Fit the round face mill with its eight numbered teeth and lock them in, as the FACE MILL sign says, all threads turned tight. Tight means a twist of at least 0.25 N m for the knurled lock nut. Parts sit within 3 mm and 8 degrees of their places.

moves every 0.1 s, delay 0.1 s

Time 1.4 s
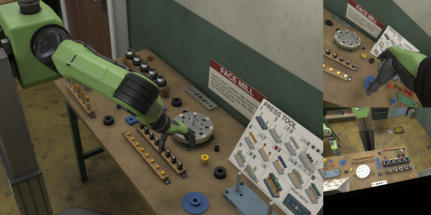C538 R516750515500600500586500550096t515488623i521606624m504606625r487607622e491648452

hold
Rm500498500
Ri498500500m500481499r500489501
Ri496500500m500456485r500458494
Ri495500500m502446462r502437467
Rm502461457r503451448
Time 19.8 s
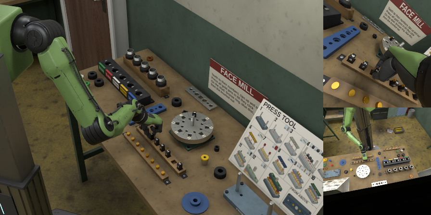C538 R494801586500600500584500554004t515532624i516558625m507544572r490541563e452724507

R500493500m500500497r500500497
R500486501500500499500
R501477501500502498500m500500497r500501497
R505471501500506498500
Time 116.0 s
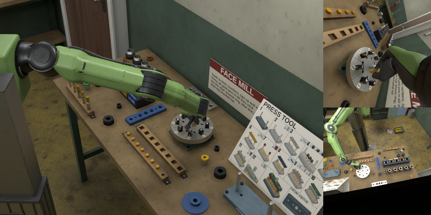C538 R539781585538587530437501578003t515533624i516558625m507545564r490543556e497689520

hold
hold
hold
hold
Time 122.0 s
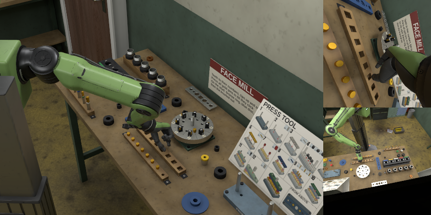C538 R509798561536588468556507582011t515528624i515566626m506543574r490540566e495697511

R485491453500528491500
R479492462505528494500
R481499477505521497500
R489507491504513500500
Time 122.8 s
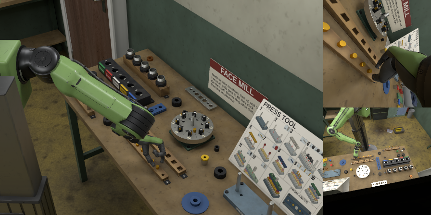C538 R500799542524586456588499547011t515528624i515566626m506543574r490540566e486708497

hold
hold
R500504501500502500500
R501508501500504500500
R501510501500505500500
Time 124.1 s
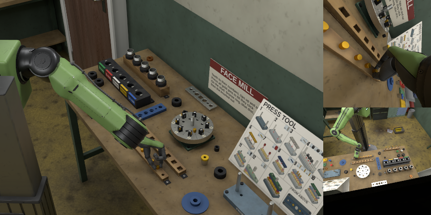C538 R501804542520587454592500539003t515532625i516558627m506543574r490540566e480717496

Rt502517495i503485494
Rm500500497r500500497
Rt501514496i502486495m500500497r500500497
R499501500t502515495i502484494m500500497
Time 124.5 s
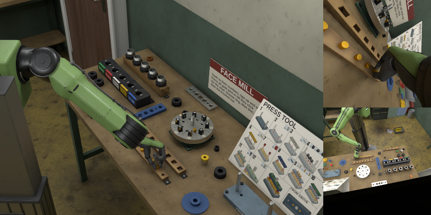C538 R501804542520586454592500539001t515534624i517557626m506543571r490541563e480717496

R499500500m500500497r500500497
R499495500500499499500t502514496i502486495m500500497r500501497
R499489500500498498500t502515495i502484494m500500497
R499480502499497496500t502510497i501488496m500500497r500501498
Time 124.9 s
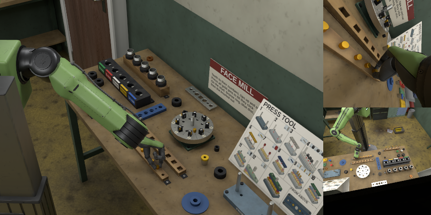C538 R500804542520587454592500540001t515534624i517557626m507543567r490541559e481717496

R501475506498495495500t501506498i501493497r500501498
R510478519498490496500m500501498
R519484532499485497500i501493498m500501499
R525488539499481499500m500501500r500500501
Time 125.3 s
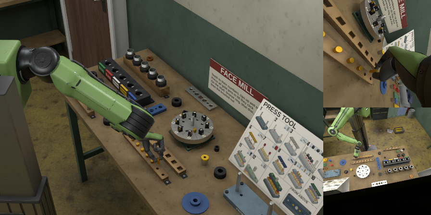C538 R502795545529584455588495547003t515532624i516557625m507544564r490542556e486709500

R527490540500480499500
R527491539500480500500t501508498i501492497
R526492539500481500500t502510498i502490497r500501499
R526492540499480500500t502511497i502489496m500500499
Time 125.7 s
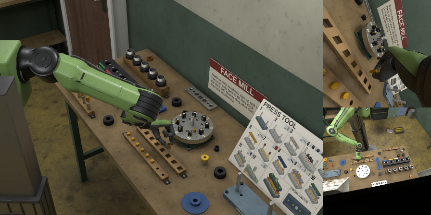C538 R514791562542583464571494570003t515533624i516557626m507545564r490542557e494700511

R526491540499480501500t502513496i502487496
R525490537498481501500t502514495i502486494
R522491533498483501500t502516495i503484494
R516492526498487500500t501513496i502487495
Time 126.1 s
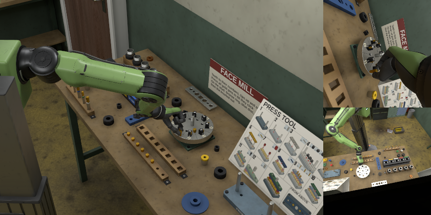C538 R525787579550583476548496587002t515533624i516557626m507545563r490543556e498690523

R511494517499491500500t501508498i501492498
R507499509500494502500t501507498i500493498
R504504503501496504500m500500501
Rr500499501e499506493
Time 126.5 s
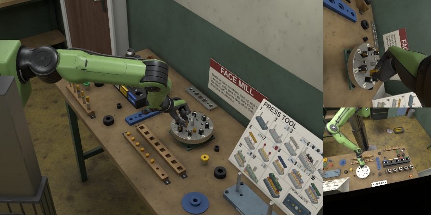C538 R531785587552583482535499594003t515533624i516558626m507545563r490543556e499685528

R500502500e500502498
Re501499503
hold
hold
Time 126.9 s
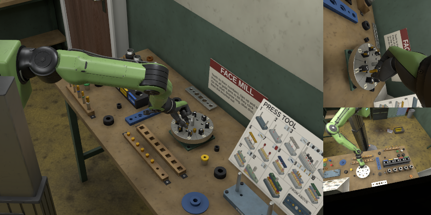C538 R531787587550585483533499594003t515533624i516558626m507545564r490542557e499687526

R501503499501500502500
R501506499502500504500
R501506499502499503500
R500505500
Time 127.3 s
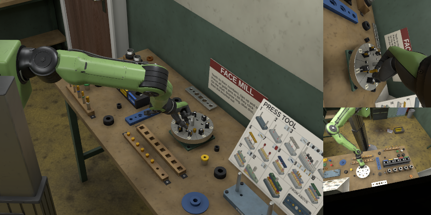C538 R531788587548587484533499594003t515533624i516558626m507545564r490542557e498688525

R500504500501498501500
R500504500
R500503500
R499503500500499500500
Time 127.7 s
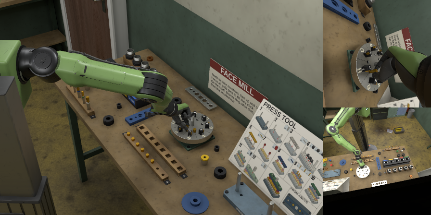C538 R531790587546588486532498595003t515533624i516558626m507545564r490542557e497692521

hold
hold
R500500500
hold
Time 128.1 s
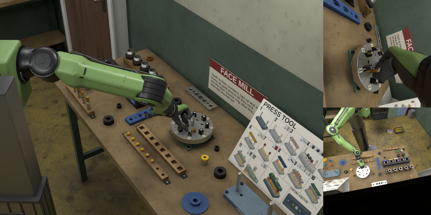C538 R531791587546588487531498595003t515533624i516558626m507545564r490542557e497694520

R500501500t501508498i501490497m500500501
R500503499501500501500t502513496i503486495
R500505499t502514496m500500499r500501499
R500506499501499501500t503516495i503483494
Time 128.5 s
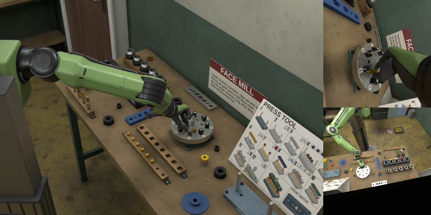C538 R531791587546588487531498595003t515533624i516557626m507545564r490542557e497695519

R500507498t503519494i503480492
R500506497500500501500t504521492i503477490
R500505498t505523491i502473487
R500503498500500501500t507525489i500471484
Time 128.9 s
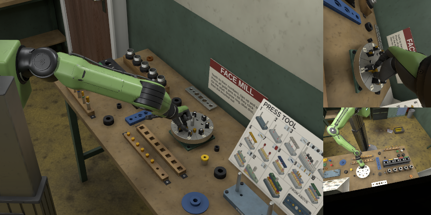C538 R531793587545588488530497595000t513536624i522557626m507545563r490543556e496698518

Rt510528487i504468483
Rt511529487i506469484
hold
Rt508523491i504476489
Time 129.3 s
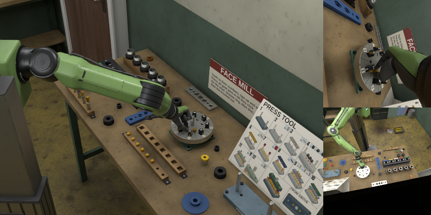C538 R531793587545589489530497595001t512535624i516557626m507544563r490543556e496698517

R501501499t502508498i501492498
R501500500t499500500i500501500
R501500500500500500500t499498500i500502500
Rt500497499i500502499
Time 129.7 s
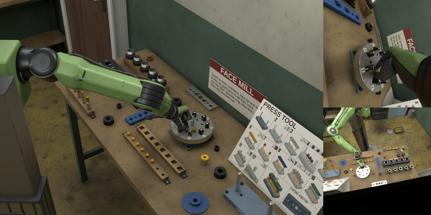C538 R531793587545589489530497595003t512534624i516558626m507544563r490543556e496698517

Rt500496500i500503500
R501499500t501495500i499506499m500501503r500498504
R501494500499501499500t502494501i499504500m500499504r500499505
R500489500498503498500t503494501m500499508r500499505
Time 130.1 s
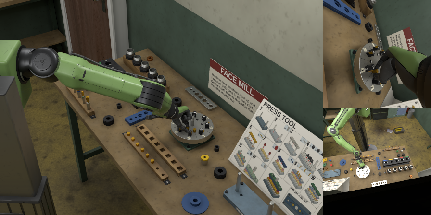C538 R531793587545589489530497595007t513531623i516562626m507545564r490543557e496697518

R496485501498505495500r500499505
R491485498498509491500t501499501i500501500m499501504r500499504
R479491487500515492500t500502500m499500502r500499503
R469497476502521495500m500500502r500499502
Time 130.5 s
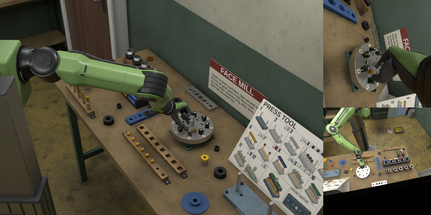C538 R530787587550585483537497593014t515526624i515565626m507544571r490541564e498692522

R465499468502524497500m500500502
R464498464501524497500
R464498463500523498500m500500501
R465499464500522500500
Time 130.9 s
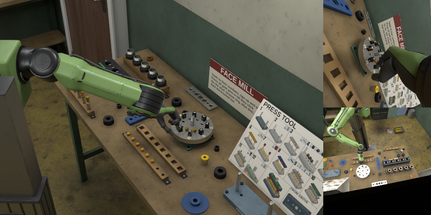C538 R516786574547583469564491576012t515528624i515566626m506544574r490540566e494701514

R466503463500522501500
R467507463500522502500
R473514467500520503500
R480520473500516504500
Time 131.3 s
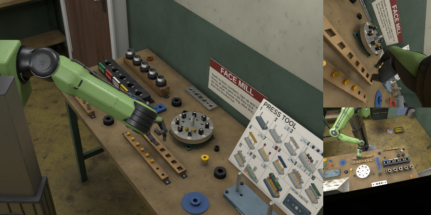C538 R501787558534583457585492552012t515528624i515566626m506544574r490540566e487713505

R489523483501511505500
R495522493501506504500
R499517499501503503500
R500512500500502502500
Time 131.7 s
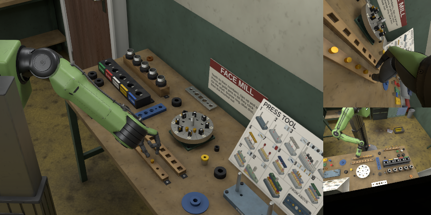C538 R495796550521586453593497536012t515528624i515566626m506544574r490540566e479721499

R500506500500501501500
hold
hold
R500505500500502501500
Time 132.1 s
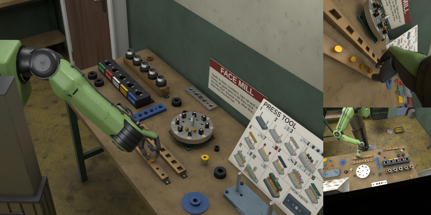C538 R495799550519586453594499535012t515528624i515566626m506544574r490540566e478724499

R500509501500504501500
R500511501500506501500
R501510501500506500500t500504500i500495500
R500508500501504500500i500494500
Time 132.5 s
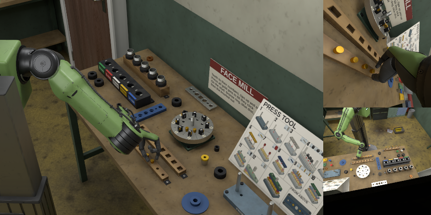C538 R495802550515586452595500530012t515528624i515566626m506544574r490540566e475727500

R500505500501503500500t500504500i501494500
Rt500504500i501493500
Rt500504500i501494500
Rt500502500i501495499
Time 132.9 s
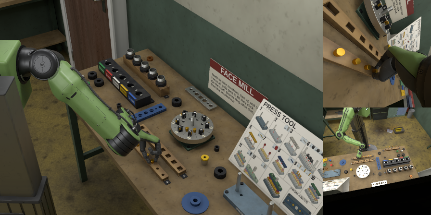C538 R495804550513587452597500525004t515532624i516560626m506544574r490540566e473730501

Rt500505498i501492497m500500499
Rt501511496i503486495m500500497r500500497
Rt501516494i503483493
Rm500500497r500500497
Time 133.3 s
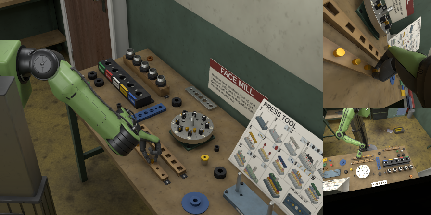C538 R495804550513587452597500525002t515533624i516558626m506544573r490540565e473730501

Rt501515495m500500497r500500497
Rt501511497i502488496m500500497r500500497
R500500500t501512496i502487495m500500497r500500497
R499495500499499499500t501514496i502485495m500500497r500501497
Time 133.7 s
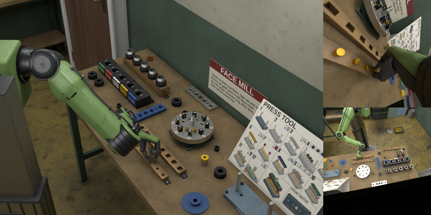C538 R495804550513587452597500525002t515534624i516557626m507544569r490540561e473730501

R499487500499498498500t501513496i502487495m500500497r500501497
R499478500499497496500t501508498i502491497m500500497
R499471502498497495500t501507498i502492497r500501499
R501463508497496493500m500501498r500502499
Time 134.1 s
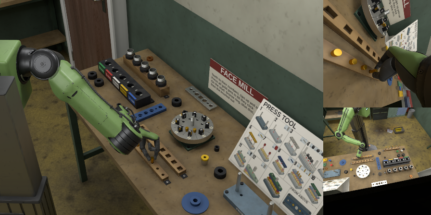C538 R495799550516586451596497527002t515534624i516557626m507544565r490541557e476727500

R505458515495496492500m500501499
R514463526495496493500t501508498
R522472535495496495500t501510497i501490497
R529479538496497496500t501511497i501488496
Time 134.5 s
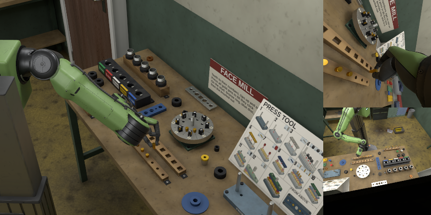C538 R498784557528581448594489533003t516533624i517558626m507545564r490543556e482722506

R532483538497498497500t501513496i501486495m500500499
R534485537498499498500t501511497i501488496
R536487537498499500500t501513496i502487495
R535491536499499502500t502515496i503485495
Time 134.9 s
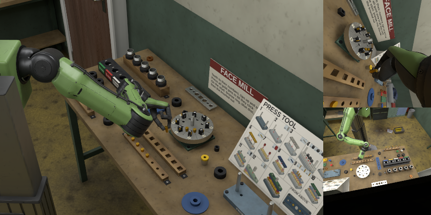C538 R511776573533577445592487536003t515533624i516557626m507545563r490543556e484724518

R534494535501499503500t502516495i503484494
R535496535502498503500
R537497535502496504500
R537500536503495505500r499500499
